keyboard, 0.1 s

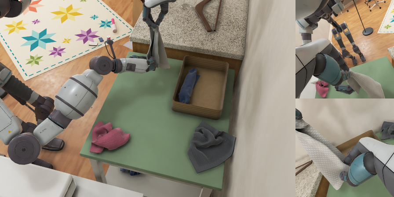R -4 916 1028, 42 46 78, 88 1 -47, 1, tips 22 48 152, 30 69 154, 6 69 153. L 30 726 1051, 0 100 1, 100 0 -6, 0, tips 25 -51 152, 29 -71 155, 6 -64 152. Camera 1079, 0 76 65, 100 1 0

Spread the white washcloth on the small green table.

R> x1
